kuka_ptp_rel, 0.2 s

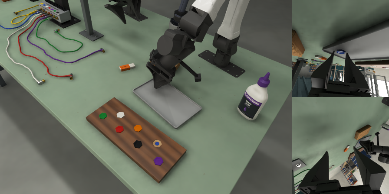R joints 35 -25 137 32 70 23, 229 -89 100, 26 60 -76, -39 78 48, 75. L joints 2 -2 135 20 62 -44, 365 235 18, 38 -49 -79, 79 61 0, 34. Camera 783 636 545, -46 -52 -72, -75 66 2

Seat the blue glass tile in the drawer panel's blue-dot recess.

L: PTP_REL {A1 0.00, A2 0.00, A3 0.03, A4 0.00, A5 -0.11, A6 0.07}
L: GRIP(19.5)
